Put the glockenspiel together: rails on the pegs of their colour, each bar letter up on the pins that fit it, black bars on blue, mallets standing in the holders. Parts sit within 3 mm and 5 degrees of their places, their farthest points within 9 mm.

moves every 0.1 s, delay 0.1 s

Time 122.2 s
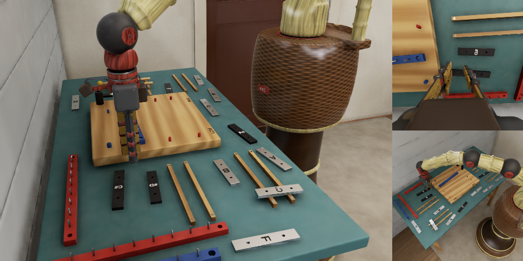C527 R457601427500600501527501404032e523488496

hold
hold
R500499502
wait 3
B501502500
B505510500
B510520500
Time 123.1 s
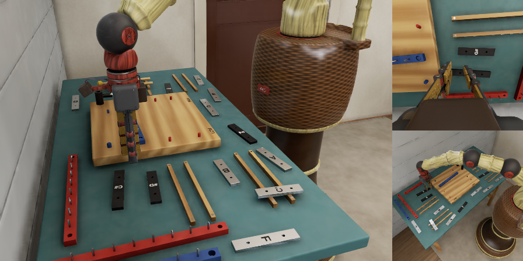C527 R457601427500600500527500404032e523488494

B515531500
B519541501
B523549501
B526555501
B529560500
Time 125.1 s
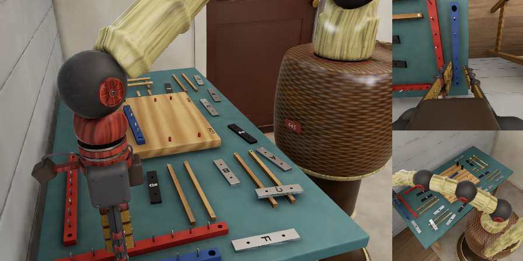C527 R465601350500600501527501404032e531488419

R498506502
R496514503
R496523504500501500500
R497525503
R499522503
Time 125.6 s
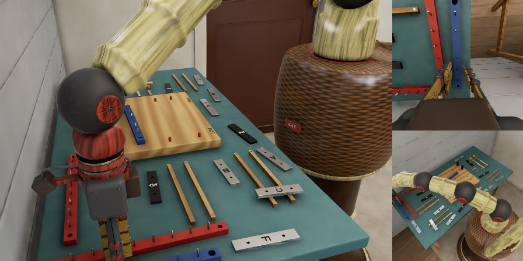C527 R464610351500600501526501404032e529495418

R499514502
R500505501
hold
hold
hold
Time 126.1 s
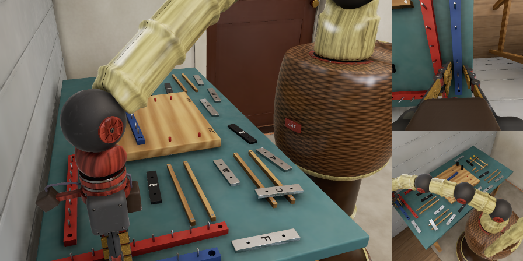C527 R463614351500600501526501404032e529498418

R500500502500500500480
hold
hold
R501498501
hold
hold
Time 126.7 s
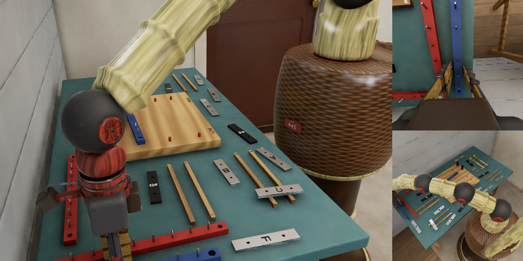C527 R463614351500600501526501404022e529498418

hold
hold
hold
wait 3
R500492501
R500484502
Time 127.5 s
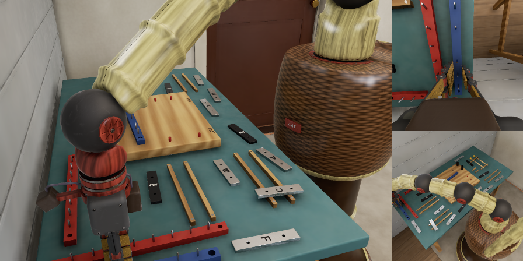C527 R463614351500600501526501404021e529498418

R499471506500502500500
R497464514500504500500
R493467527500509500500
R491478541500513499500
R489488551500516499500
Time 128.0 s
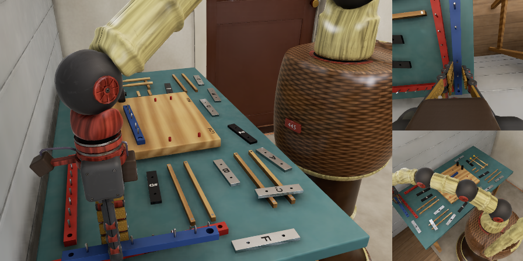C527 R461600358499600500517500402021e528482425

R487490555500517500500
R486492556501518500500
R486493556501518500500
R486493556501519500500
R487494557501519500500
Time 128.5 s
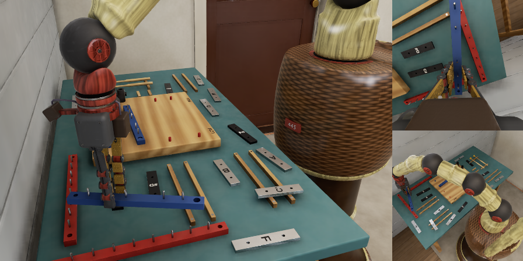C527 R454596386500600500486500401021e525469440

R487494557501518500500
R487495556500518500500
R487495556500518500500
R487497556500518500500
R486497556501518500500
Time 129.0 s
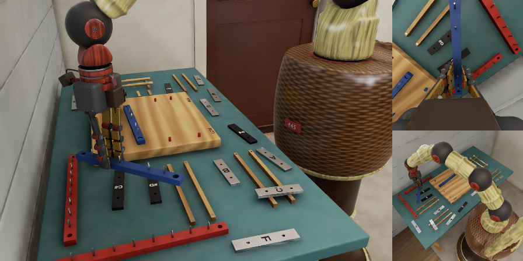C527 R447594415500600500454499411021e521461455

R486497556501518500500
R486498555501518500500
R487499555500519500500
R487500556501519500500
R487500556501518500500
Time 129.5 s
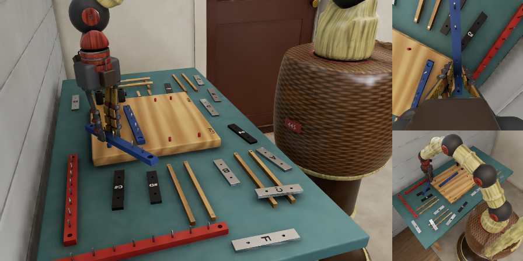C527 R439594447500600500425500434021e517459470

R487501555501518500500
R487503555500518501500
R486503555500518501500
R487503555501518500500
R488505551501517500500
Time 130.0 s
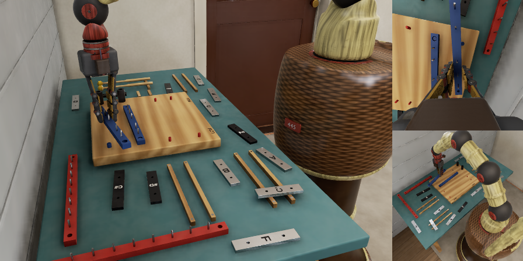C527 R431595476500600500408500461021e512461486

R490507545501515501500
R493510530501510501500
R497510516501506500500
R500507505
hold
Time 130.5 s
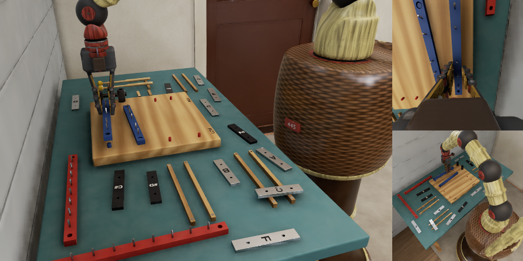C527 R428600490500600501403500477021e509466493

hold
hold
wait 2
R502499499
R502499498
R502499498
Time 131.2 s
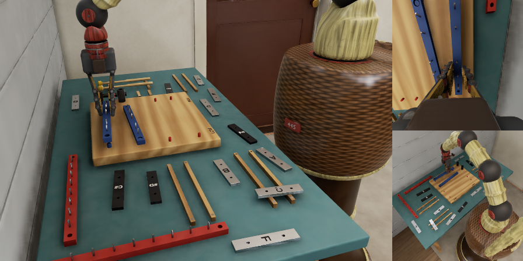C527 R428600490500600501403500477021e509465492

hold
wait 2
R502499500499500500500
R502501501
R502503501
R502504501
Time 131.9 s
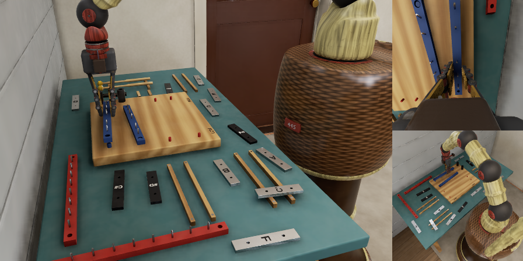C527 R428601490500600500403500477021e509466493

R501503500
R501503500
R501504499
R501504500
R501504500
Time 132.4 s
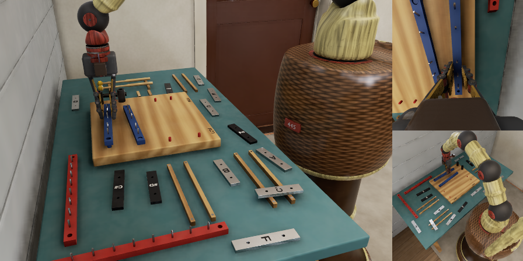C527 R428603490500600500403500477021e508468493

R501504500
R502505499
R502505499500500500510
R502504500500500500506
hold
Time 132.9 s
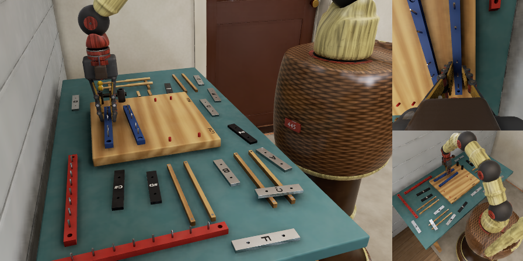C527 R428606490500600500403500477021e508469493

hold
R501499499
hold
hold
R501498500500500500505
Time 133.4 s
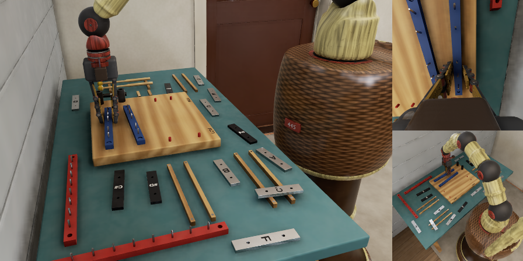C527 R428606490500600500403500477027e508469493

R501492500
R501483500
R501471497
R500465492
R498470479
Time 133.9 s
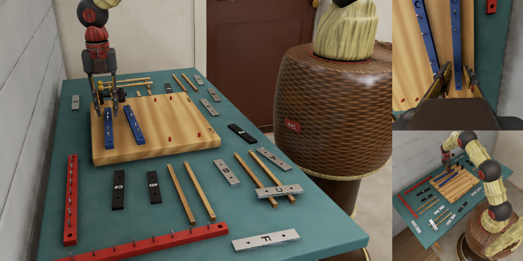C527 R428594488500600500403500477032e511463492

R498481465500499500500
R498490452
R496493444500499500500
R496495441500499500500
R495497441500498500500
